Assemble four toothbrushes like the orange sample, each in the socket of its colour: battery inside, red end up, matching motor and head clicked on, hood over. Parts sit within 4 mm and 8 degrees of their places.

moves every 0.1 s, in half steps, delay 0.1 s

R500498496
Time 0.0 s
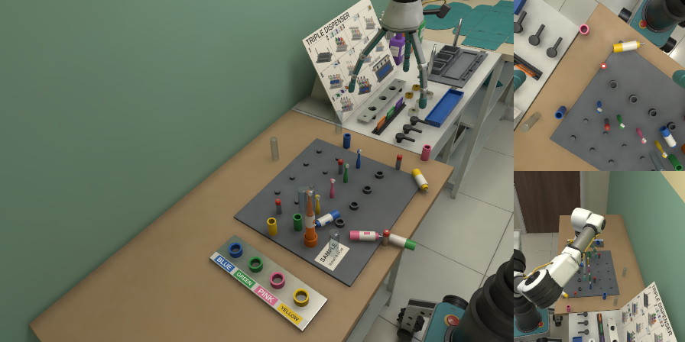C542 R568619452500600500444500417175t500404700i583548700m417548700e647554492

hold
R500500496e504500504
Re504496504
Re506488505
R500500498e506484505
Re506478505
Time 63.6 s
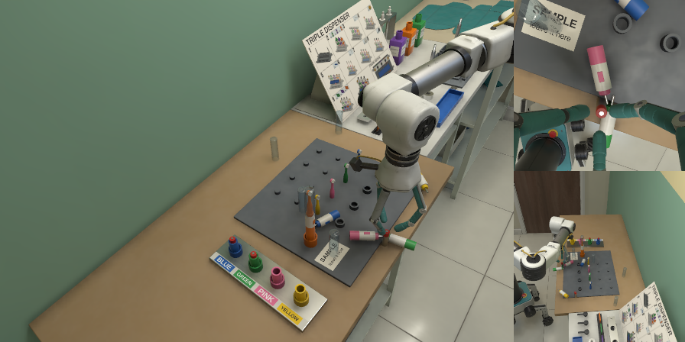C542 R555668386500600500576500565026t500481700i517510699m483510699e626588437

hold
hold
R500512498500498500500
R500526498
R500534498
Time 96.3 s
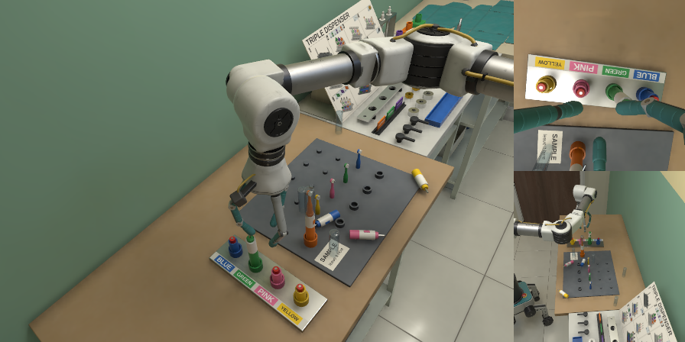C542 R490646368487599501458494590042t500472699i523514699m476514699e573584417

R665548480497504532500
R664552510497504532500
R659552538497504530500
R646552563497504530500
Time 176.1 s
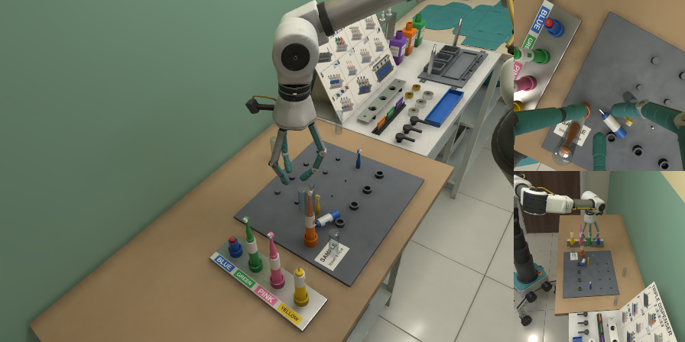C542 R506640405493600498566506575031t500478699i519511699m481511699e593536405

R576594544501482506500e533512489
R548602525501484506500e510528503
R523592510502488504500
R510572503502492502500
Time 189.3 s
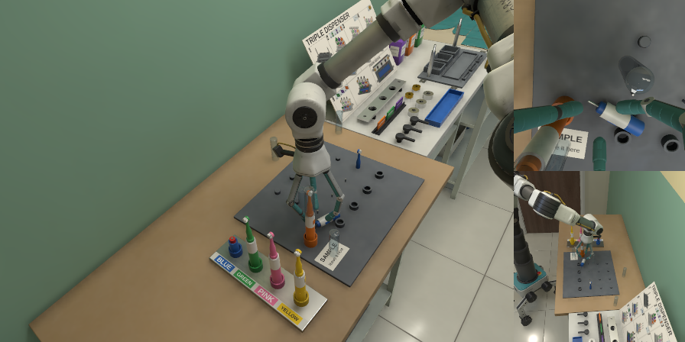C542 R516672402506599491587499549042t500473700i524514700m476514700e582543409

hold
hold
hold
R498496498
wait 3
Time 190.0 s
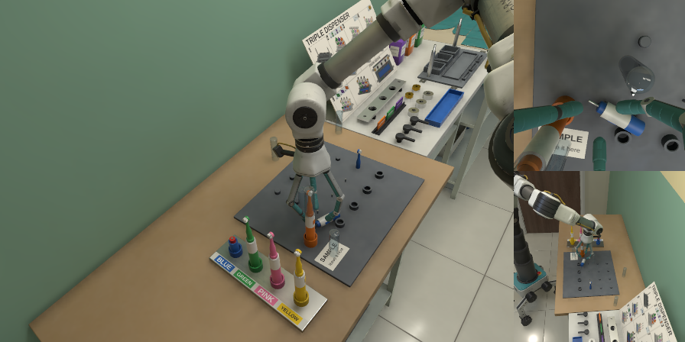C542 R516672402506599491587499549042t500473700i524514700m476514700e582543409

hold
R502516496
R502536496500502500500
R502548496
R500546498
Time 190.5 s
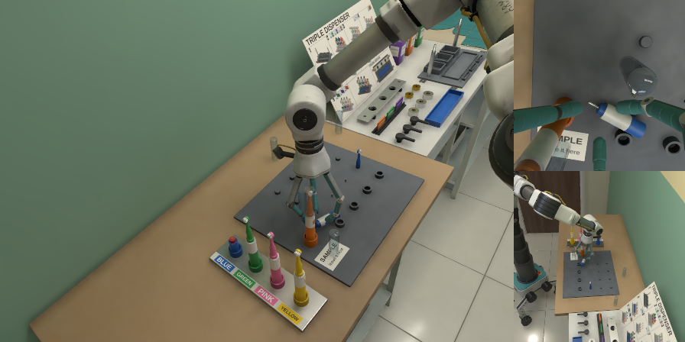C542 R516674402506599491587499548042t500473700i524514700m476514700e581544409

R502530498
hold
hold
hold
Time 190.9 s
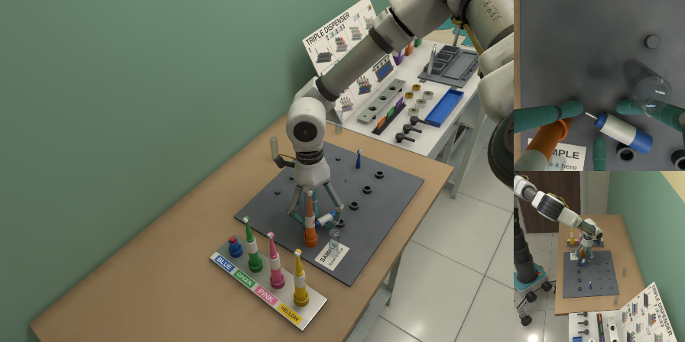C542 R516681402506599491588499548042t500473700i524514700m476514700e578547410

R500498498
hold
Ri493496499m506496499
Ri491495498m509494498
Ri491495497m509495497
Ri491495497m509495497
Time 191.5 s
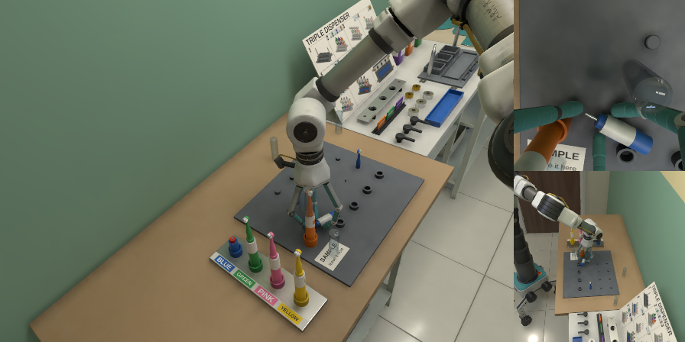C542 R516681402506599491588499548032t500473700i517510698m483510698e578547410

Ri491495497m509495497
Ri491496497m510496497
Ri491498497m509498497
Rm509499497
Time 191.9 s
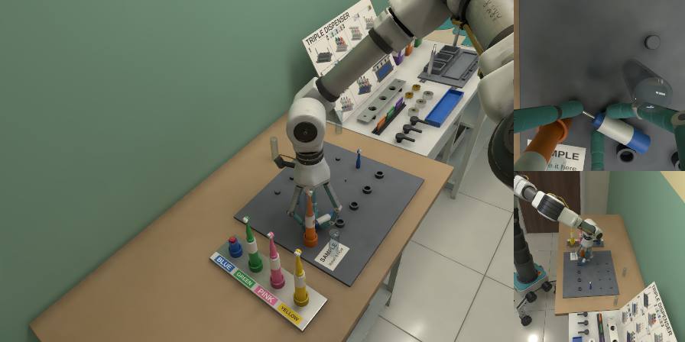C542 R516681402506599491588499548027t500472700i515506697m485506697e578547410

hold
hold
R512478503502492502500e521492496
R529460511502482504500
R568452527503466506500
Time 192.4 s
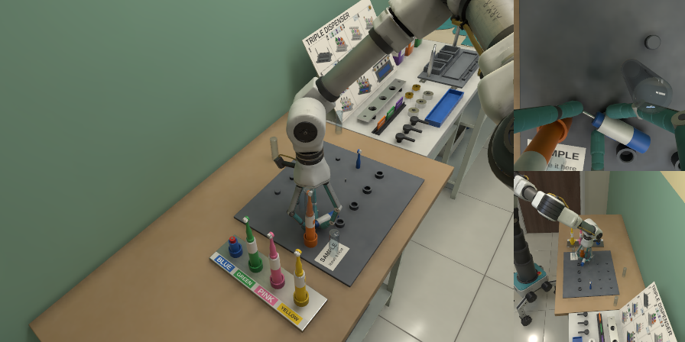C542 R517681402505599491587499549027t500472700i515506697m485506697e578547410

R605458533505452509500
R632464511505440509500e593428459
R639468480507436509500e598428450
R618476442507440507500e579440454
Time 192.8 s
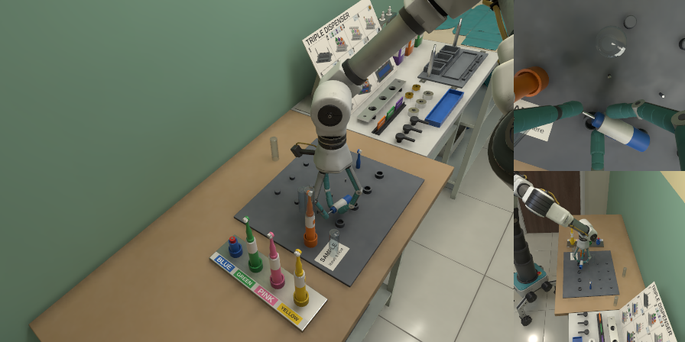C542 R530674407503600495573501568027t500472700i515506697m485506697e591537405

R592486425506448505500
R557506431504460502500
R533522451504470502500
R515524473502482500500
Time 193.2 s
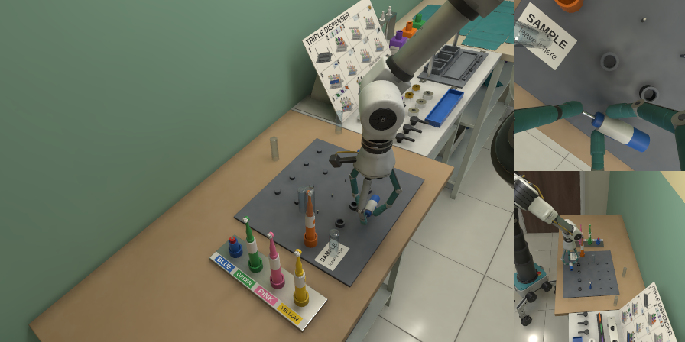C542 R547671398500600499549501587027t500472700i515506697m485506697e602527399

hold
hold
hold
hold
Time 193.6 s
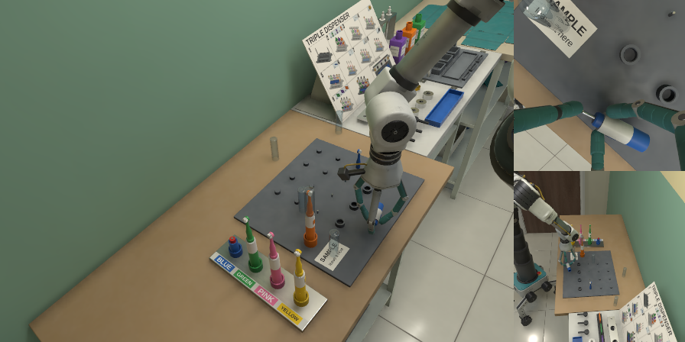C542 R549675395500600500542500591027t500472700i515506697m485506697e601528399

R498498496500500500500
hold
R498500496
hold
hold
R498498498
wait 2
R498512496506500499500
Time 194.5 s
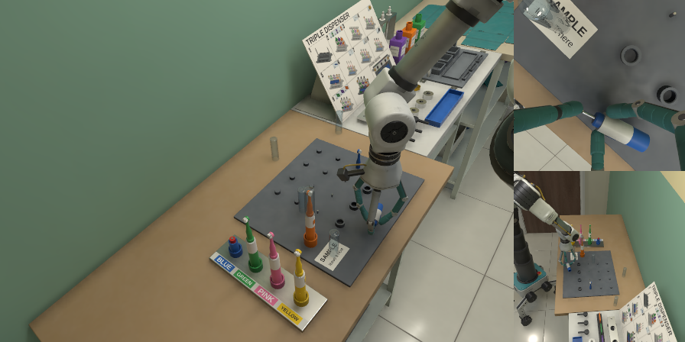C542 R549675395500600500542500591027t500472700i515506697m485506697e600528400

R500524496508500497500
R500532496508500497500
R500530498
R502520500
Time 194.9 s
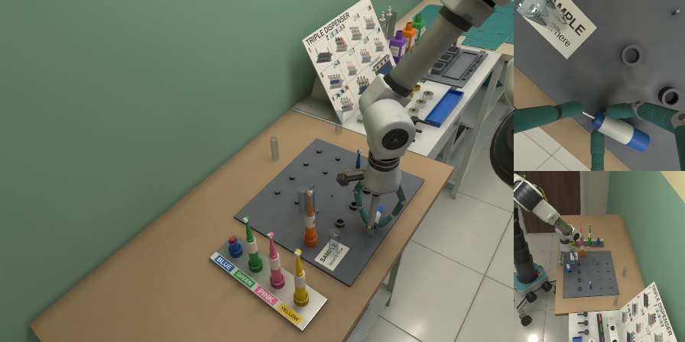C542 R549678395501600503542497591027t500472700i515506697m485506697e597531401

R500510498
R500502498
hold
hold
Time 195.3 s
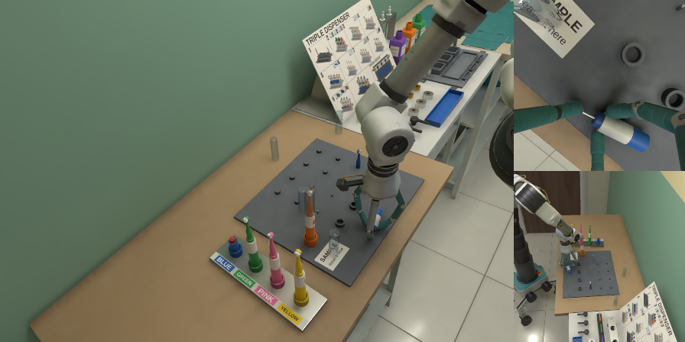C542 R549681395501600504542496591027t500472700i515506697m485506697e596532403

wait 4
R500498498500502500500i496499499m504499499
R500498498500504500500i500500501m500500501
Rt500499500i501501500m499501500
Rt500498500i501501500m499501500
Rt500497500i502501499m498501499
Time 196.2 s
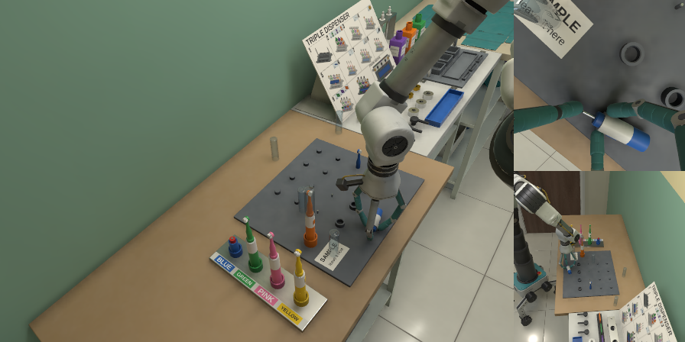C542 R549681395501600504543496590029t500472700i517507698m484507698e596532403

R500496496502502500500t500496500i502502500m498501500
R500484496504506498500t500499500i505504501m495504501
R501472494508516497500t500502500i506505502m494505502
R501470494519532494500i505505502m495505502e510506499
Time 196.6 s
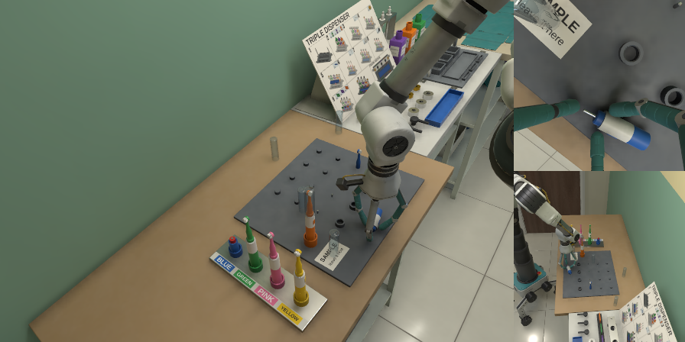C542 R549680395501600505544495590036t500468700i519509698m481508697e596532403

R499474492527548493500i503503501m496503501e503524506
R497480494535558493500m498502501
R496482498540562498500i501501500
R498484500542564500500
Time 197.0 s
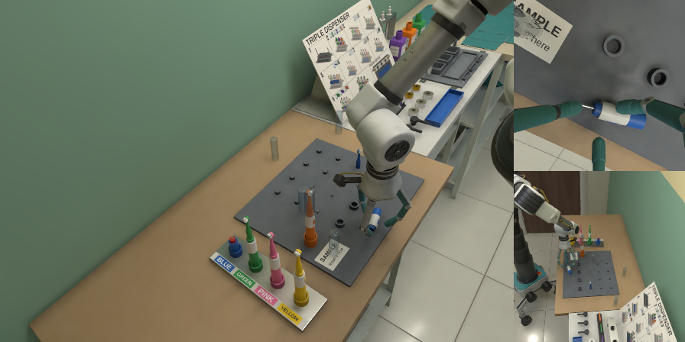C542 R550676395507599516563483576044t500471700i524514700m476513699e597534403

R498484500544564502500
R500486500546562507500
R500486500545560509500
R500488500543554510500
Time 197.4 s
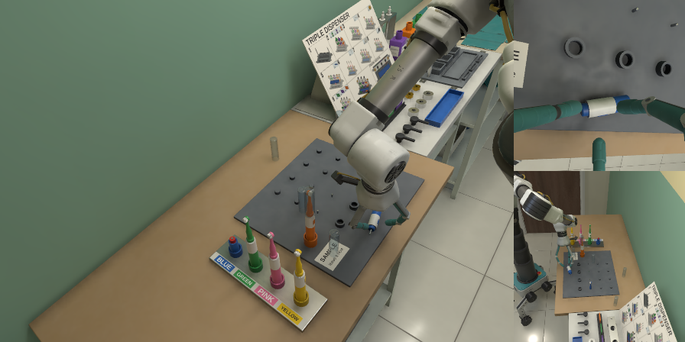C542 R550673397515592535585470543045t500471700i525514700m475514700e591543407

R500488502539548510500
R500492500533538509500
R500492500525528509500
R500496498516518506500
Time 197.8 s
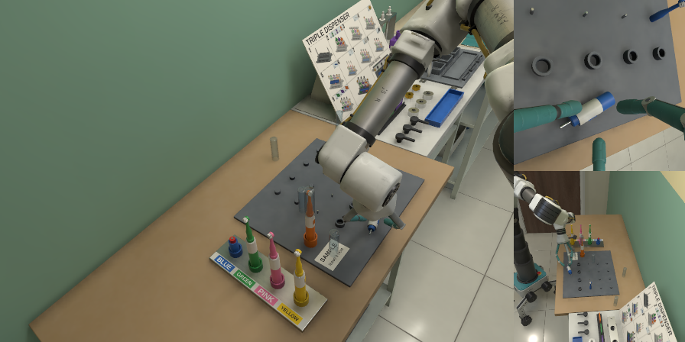C542 R551671398522584550594469511045t500471700i525514700m475514700e581551410

R502496498
R502498498504504500500
hold
hold
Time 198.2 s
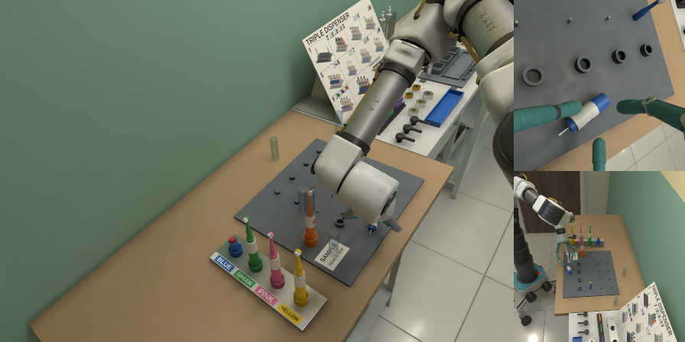C542 R551671399524581554596471501045t500471700i525514700m475514700e578553411

hold
R498518500500502500500t500501500i499500500m501500500
R496538502500504500500
R496550502t500501500
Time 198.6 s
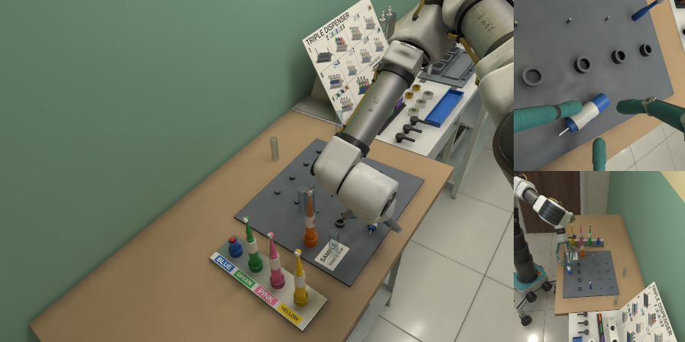C542 R551671399524581554596471500045t500471700i525514700m475514700e577554411

R498548500
R500532498
hold
hold
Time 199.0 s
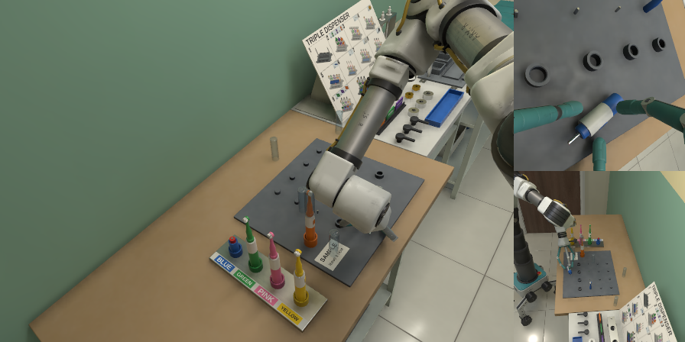C542 R550679399525581553596471499043t500472700i524514700m476514700e571559411

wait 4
R502498500m500499500
hold
hold
hold
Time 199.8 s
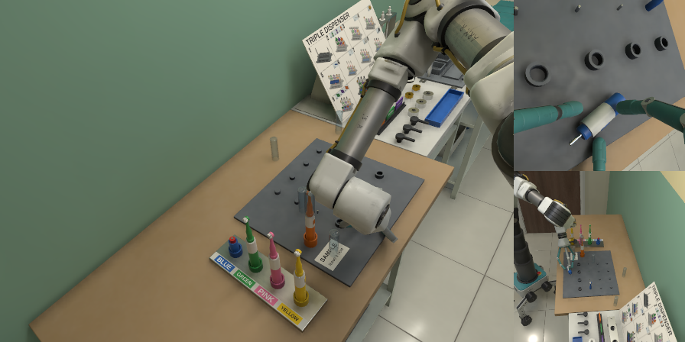C542 R550680399525581553596471499043t500472700i524514700m476514700e571559411

hold
Rt500505501m499501500
Rt500507499m504498501
Rt500508499m509495498
Rt500509498m508495498
Rt500507499
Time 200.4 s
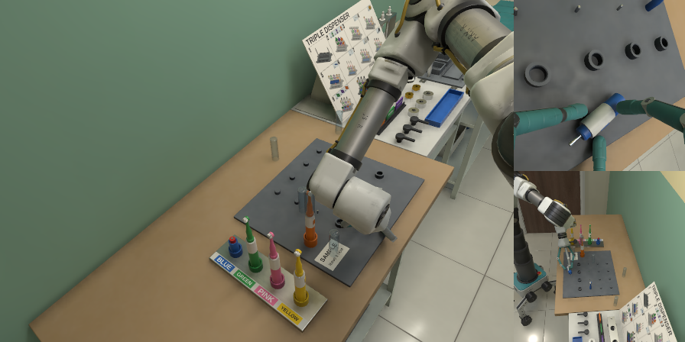C542 R550680399525581553596471499036t500479699i524514700m480512700e571559411

Rt500507499
Rt500507499
hold
Rt500503500m504497499
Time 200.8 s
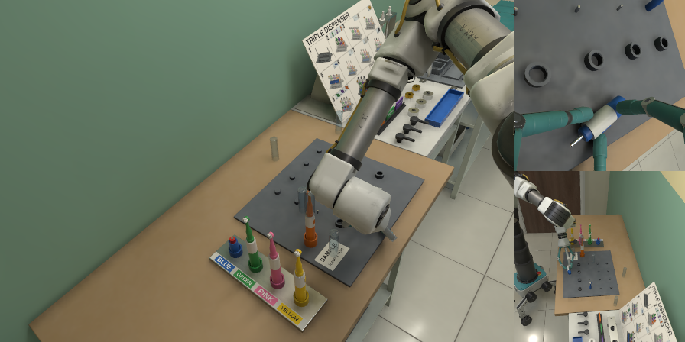C542 R550680399525581553596471499030t500486698i524514700m482512699e571559411

Rm505496499
hold
hold
R500474498494500501500
